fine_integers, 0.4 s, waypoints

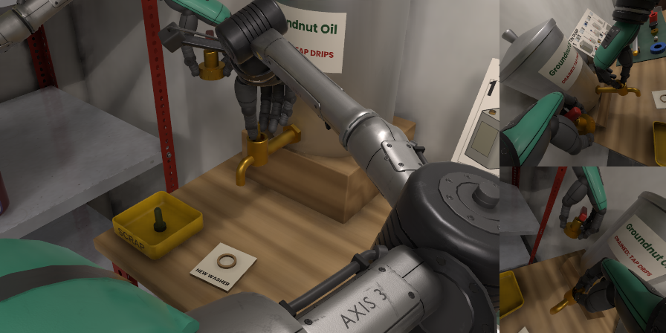R 600 45 185, 5 7 -100, 92 38 7, 6, tips 15 36 125, 21 56 126, 4 58 125, -13 50 122, -28 52 109. L 661 169 230, 0 -1 -100, -56 83 -1, 36, tips 16 -22 124, 21 -72 125, 4 -73 125, -12 -67 122, -28 -70 110. Camera 35 -337 554, 69 48 -54, 56 -83 -2
59970,4462,18532,17391,26077,1294,559,1460,3615,12478,2132,5566,12623,385,5782,12523,-1256,5017,12189,-2769,5221,10933,66116,16939,23028,9144,-30049,134,3556,1579,-2187,12430,2067,-7213,12503,413,-7273,12517,-1234,-6685,12169,-2776,-6967,10963

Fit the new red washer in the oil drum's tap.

59998,4473,18494,17395,26082,1292,2865,1455,2522,12475,2137,6972,12511,381,6993,12516,-1255,6791,12185,-2769,6788,10932,66104,16939,23087,9145,-30052,135,2054,1679,-4987,11630,1998,-5469,12032,477,-6106,12134,-1236,-6680,12172,-2769,-6953,10962
